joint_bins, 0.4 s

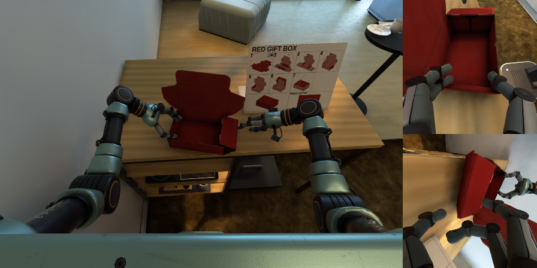R joints 18 17 78 69 -86 -99, 553 -178 917, 18 78 -59, -20 62 76, 36, tips 0 -50 134, 12 30 146, -12 -22 98. L joints 27 5 69 50 -96 -5, 561 106 906, 0 -72 -70, -99 11 -10, 65, tips 0 42 145, 12 -40 147, -12 -39 147. Torso joints 784. Base. Head 0 57. Camera 123 -1 1532, 54 0 -84, 0 -100 0

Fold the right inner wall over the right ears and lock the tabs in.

130 127 123 127 128 124 74 128 128 128 128 128 128 128 128 128 129 128 137 128 121 135 133 128 128 128 128 128 128 128 127 128 128 128 128 128 128 128
